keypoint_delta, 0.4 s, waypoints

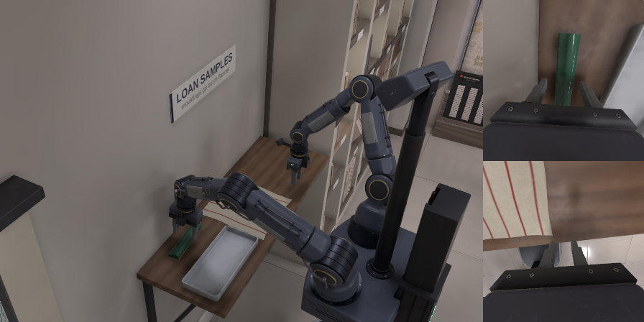R 243 1285 1615, 0 100 0, 50 0 87, 30. L -181 1323 1340, -8 100 4, 91 9 -40, 64. Base. Camera 1373, 1 60 80, 100 -2 0

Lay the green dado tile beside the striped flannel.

L497534504506498497506502497 B500500500
